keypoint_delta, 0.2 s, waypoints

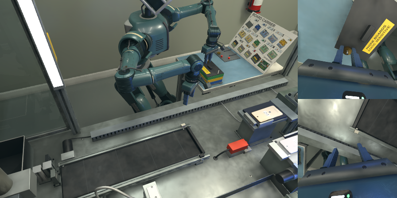R 191 735 767, -1 100 0, -55 -1 -84, 60. L 393 824 1231, 0 100 0, -83 0 -56, 24. Base. Camera 894, -1 69 72, 100 1 0

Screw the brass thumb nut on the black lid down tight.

R500500500499499501501500500 L500500500490499494508499505 B500500500
